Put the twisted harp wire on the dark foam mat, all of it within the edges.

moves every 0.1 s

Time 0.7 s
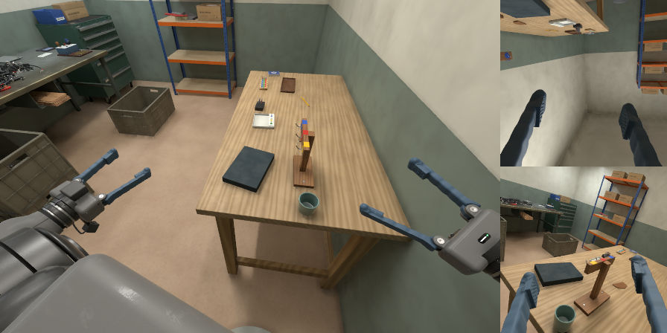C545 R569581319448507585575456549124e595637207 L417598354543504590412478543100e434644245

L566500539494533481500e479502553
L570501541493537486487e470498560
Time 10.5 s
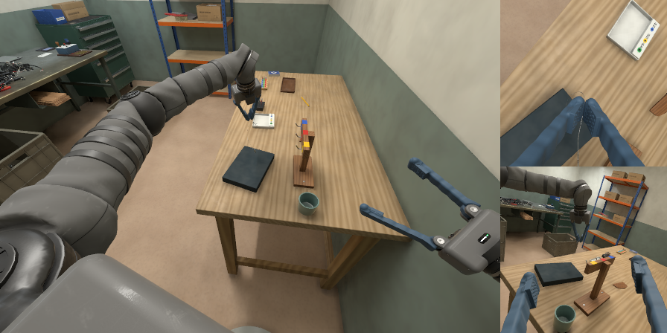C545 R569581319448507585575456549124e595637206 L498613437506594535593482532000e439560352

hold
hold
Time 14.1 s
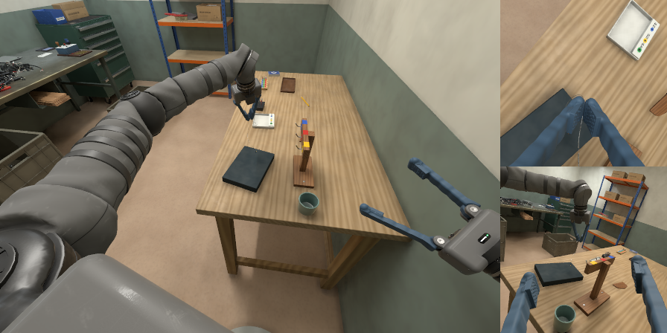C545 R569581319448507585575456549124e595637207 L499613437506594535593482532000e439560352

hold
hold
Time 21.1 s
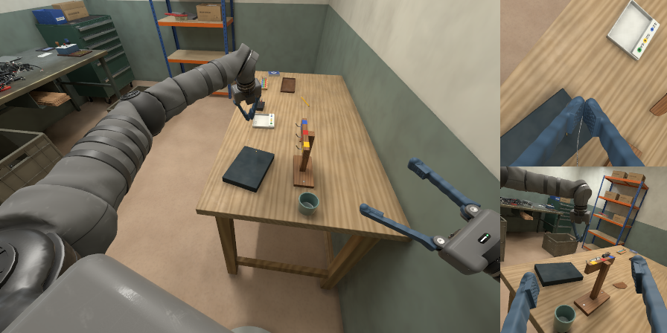C545 R569581319448507585575456549124e595637207 L499613437506594535593482532000e439560352

hold
hold
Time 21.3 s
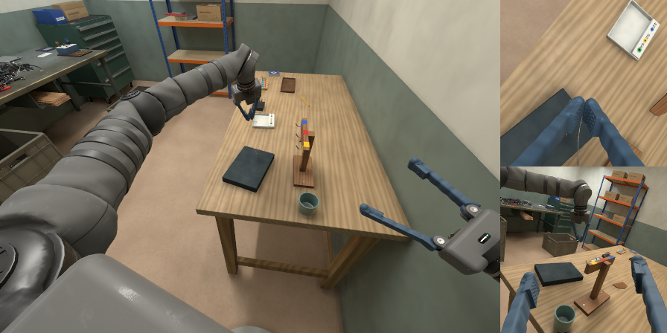C545 R569581319448507585575456549124e595637207 L499613437506594535593482532000e439560352

hold
hold
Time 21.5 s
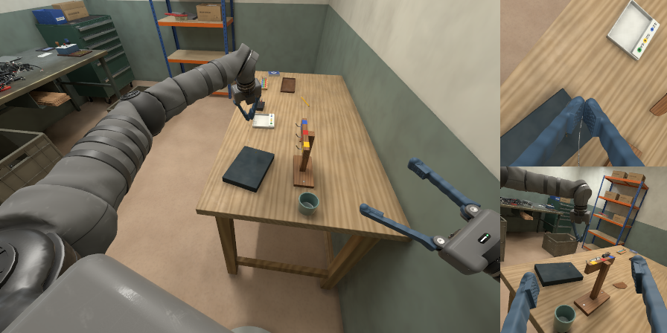C545 R569581319448507585575456549124e595637206 L499613437506594535593482532000e439560352

hold
L491498498500501500500
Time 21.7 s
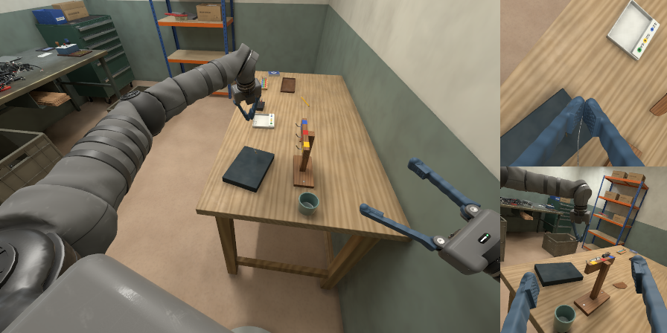C545 R569581319448507585575456549124e595637207 L499613437506594535593482532000e439560352

L481498495500502500500
L470502486500503499500e461508494
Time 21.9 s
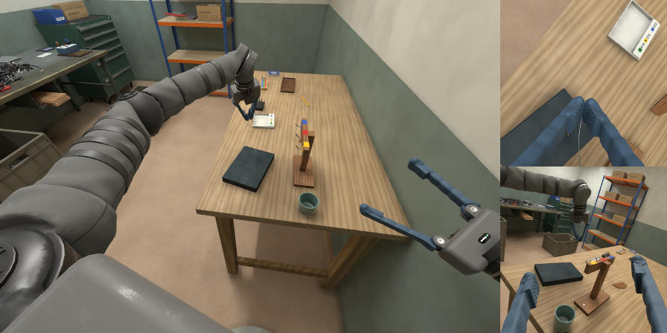C545 R569581319448507585575456549124e595637206 L498613436506594535593482531000e436560352

L467510478500505499500
L476522469500507499500
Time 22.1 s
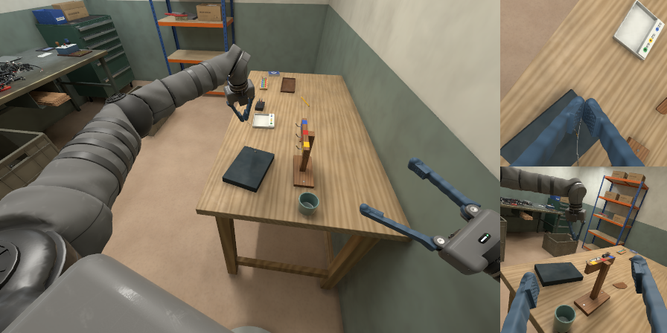C545 R569581319448507585575456549124e595637206 L492614433507593535594482529000e429562351

L489531464499508500500
L504537462499509500500
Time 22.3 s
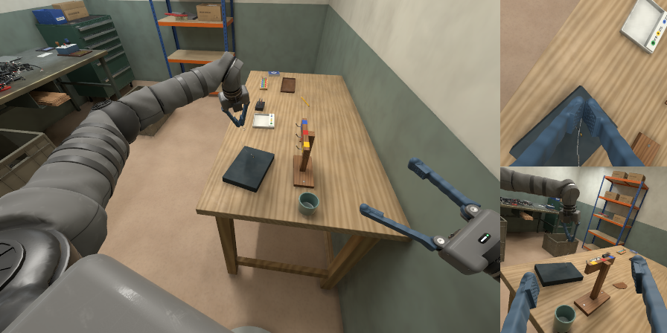C545 R569581319448507585575456549124e595637206 L489616430509593535595481526000e422565349

L515539462499510500500
L522539464499510499500
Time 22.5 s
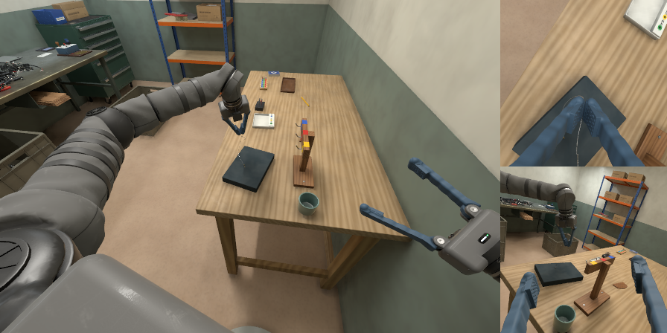C545 R569581319448507585575456549124e595637206 L490624422510593534596482521000e419568347

L527539466499510499500
L531539468499510499500
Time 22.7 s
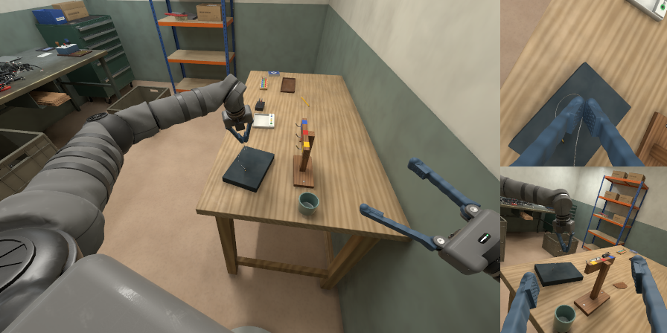C545 R569581319448507585575456549124e595637207 L494630417513593533597481515000e418571347

L533538470499509499500
L533536475499508499500
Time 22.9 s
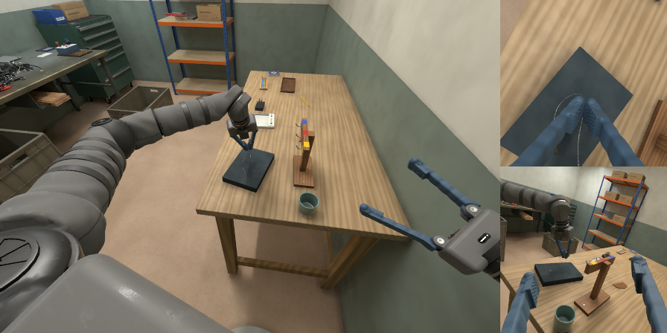C545 R569581319448507585575456549124e595637207 L499636412514594532598481511000e419574346

L531534480499506499500
L526530487500505500500
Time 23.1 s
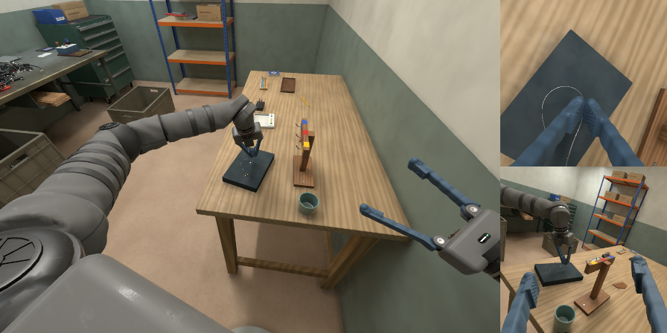C545 R569581319448507585575456549124e595637207 L504641409516594531598481507000e421577346

L520524494e515517499
L512516498500502500500e510512499
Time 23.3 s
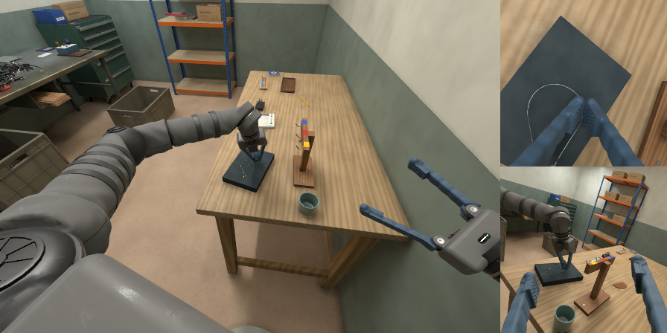C545 R569581319448507585575456549124e595637207 L508645407517594531598481505000e424579346

hold
L503503500
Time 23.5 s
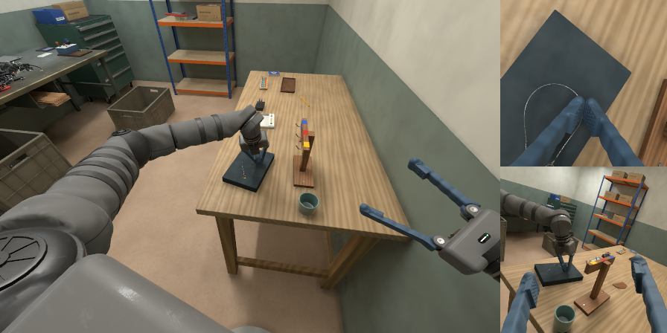C545 R569581319448507585575456549124e595637206 L509647407517594531598481504000e425581346

hold
hold
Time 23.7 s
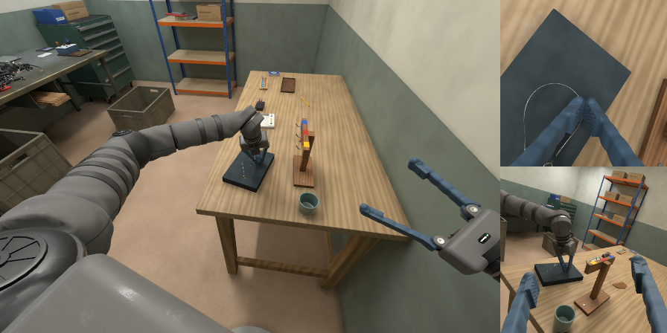C545 R569581319448507585575456549124e595637207 L509648407517594531598481504000e425581346

hold
hold
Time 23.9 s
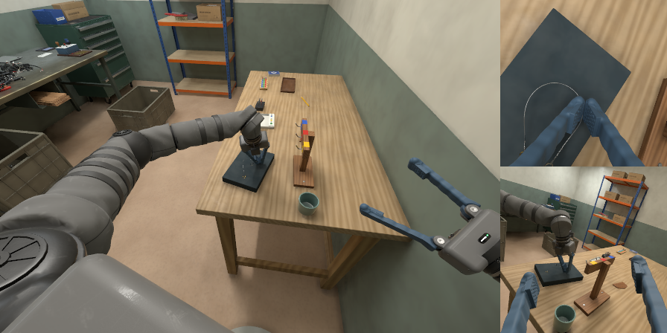C545 R569581319448507585575456549124e595637207 L509648407517594531598481504000e425581346

hold
hold
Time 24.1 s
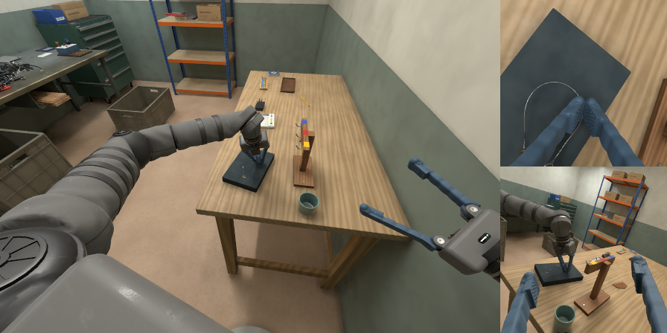C545 R569581319448507585575456549124e595637206 L509648407517594531598481504000e425581346

hold
hold
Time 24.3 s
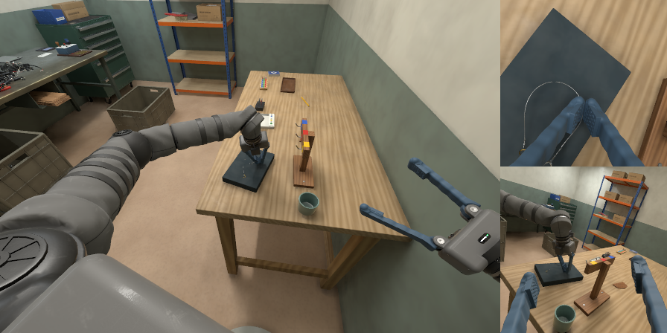C545 R569581319448507585575456549124e595637206 L509648407517594531598481504000e425581346

hold
hold
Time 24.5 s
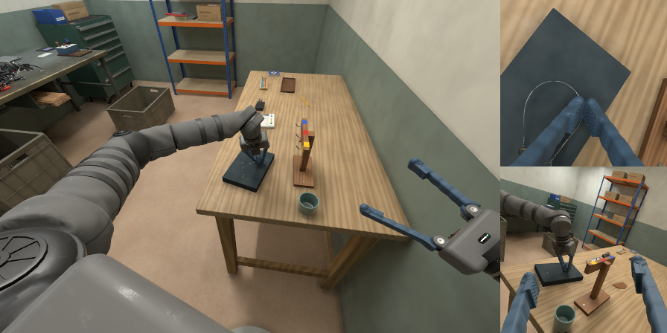C545 R569581319448507585575456549124e595637206 L509648407517594531598481504000e425581346

hold
hold
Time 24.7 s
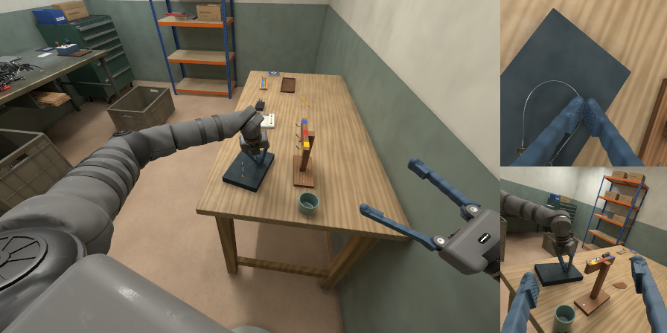C545 R569581319448507585575456549124e595637206 L509648407517594531598481504000e425581346

hold
hold
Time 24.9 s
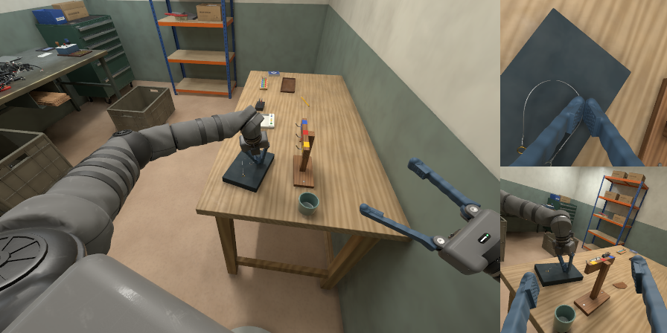C545 R569581319448507585575456549124e595637207 L509648407517594531598481504000e425581346

hold
hold
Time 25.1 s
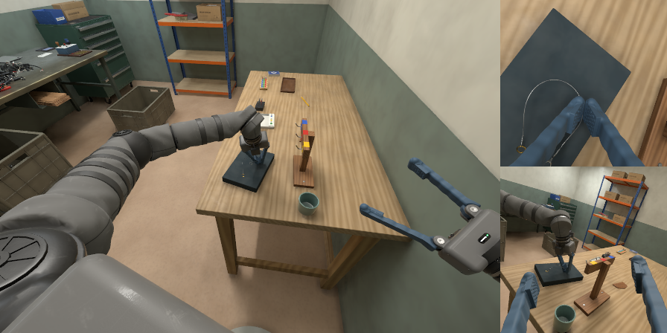C545 R569581319448507585575456549124e595637207 L509648407517594531598481504000e425581346

hold
hold
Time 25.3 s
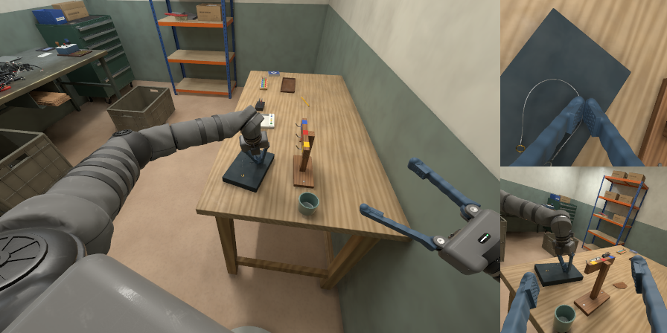C545 R569581319448507585575456549124e595637207 L509648407517594531598481504000e425581346

hold
hold
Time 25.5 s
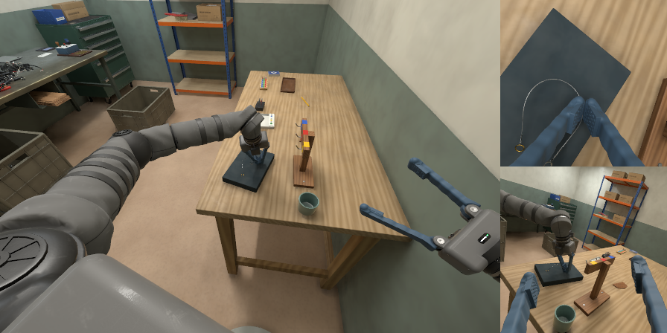C545 R569581319448507585575456549124e595637207 L509648407517594531598481504000e425581346

hold
hold
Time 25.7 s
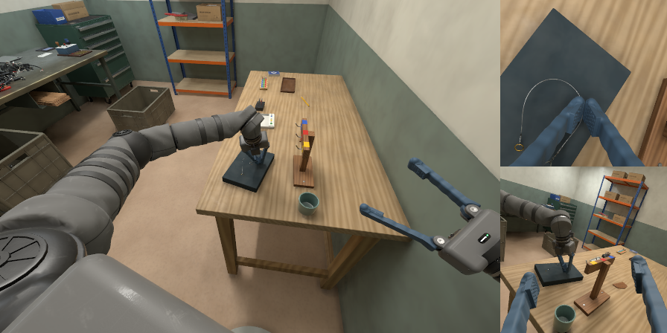C545 R569581319448507585575456549124e595637207 L509648407517594531598481504000e425581346

hold
hold
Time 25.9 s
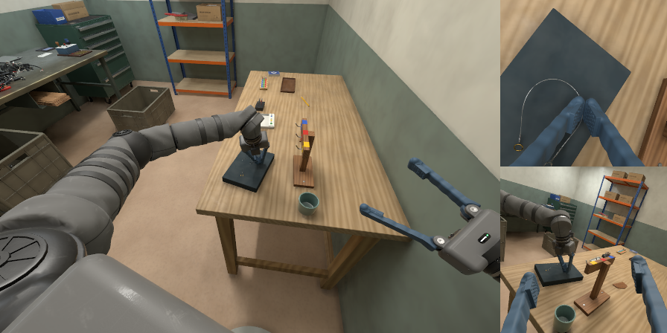C545 R569581319448507585575456549124e595637207 L509648407517594531598481504000e425581346

hold
hold
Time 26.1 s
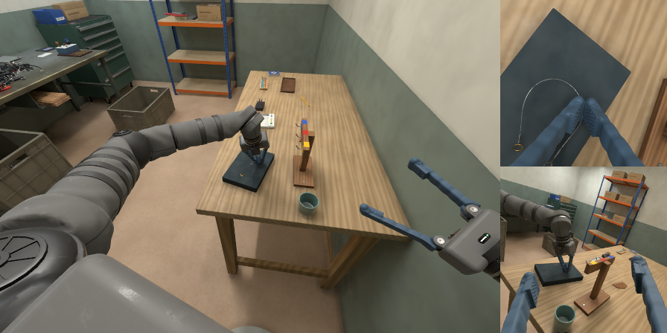C545 R569581319448507585575456549124e595637207 L509648407517594531598481504000e425581346

hold
hold
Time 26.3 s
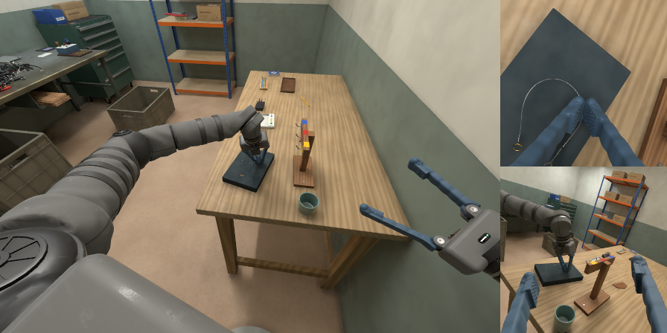C545 R569581319448507585575456549124e595637207 L509648407517594531598481504000e425581346

hold
hold
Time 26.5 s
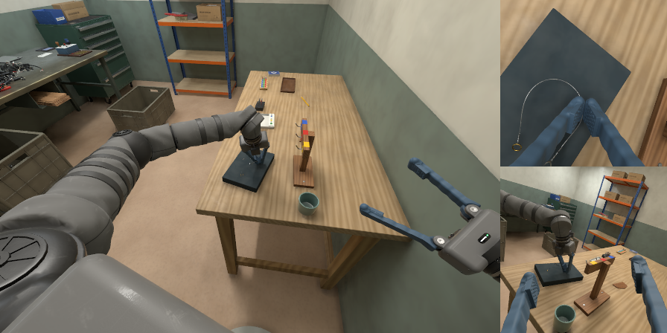C545 R569581319448507585575456549124e595637207 L509648407517594531598481504000e425581346

hold
hold
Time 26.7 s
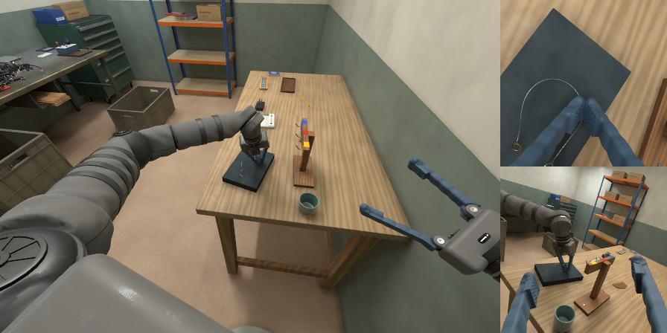C545 R569581319448507585575456549124e595637207 L509648407517594531598481504000e425581346

hold
hold
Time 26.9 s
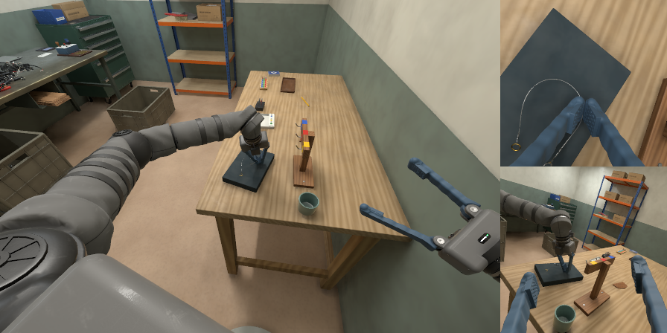C545 R569581319448507585575456549124e595637207 L509648407517594531598481504000e425581346

hold
hold
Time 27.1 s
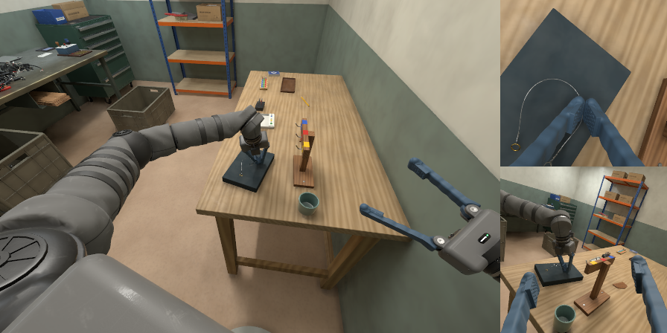C545 R569581319448507585575456549124e595637207 L509648407517594531598481504000e425581346

hold
hold
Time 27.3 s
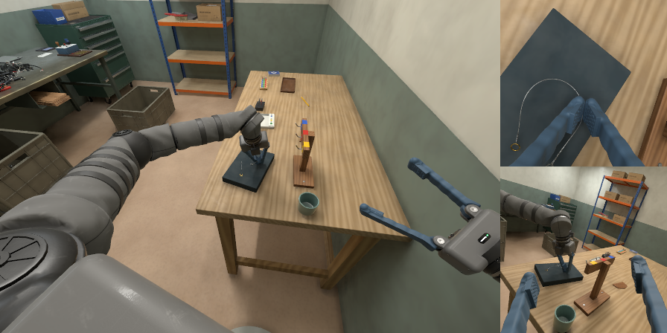C545 R569581319448507585575456549124e595637207 L509648407517594531598481504000e425581346

hold
hold
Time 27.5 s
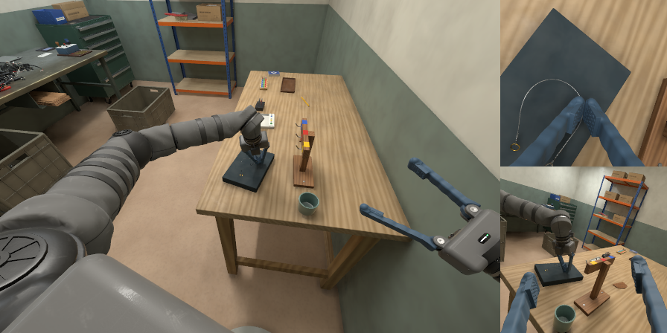C545 R569581319448507585575456549124e595637207 L509648407517594531598481504000e425581346

hold
hold
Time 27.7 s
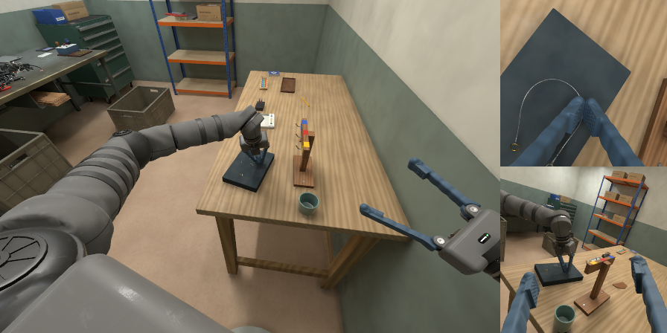C545 R569581319448507585575456549124e595637207 L509648407517594531598481504000e425581346

hold
hold
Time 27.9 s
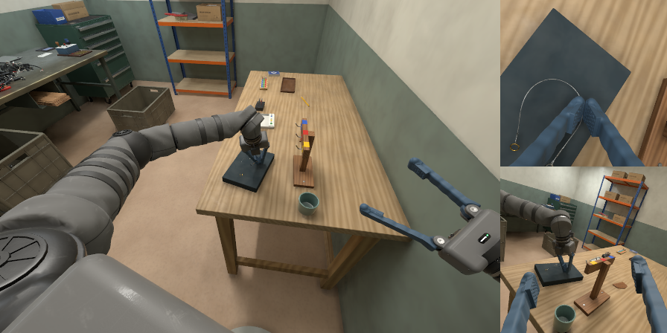C545 R569581319448507585575456549124e595637207 L509648407517594531598481504000e425581346

hold
hold
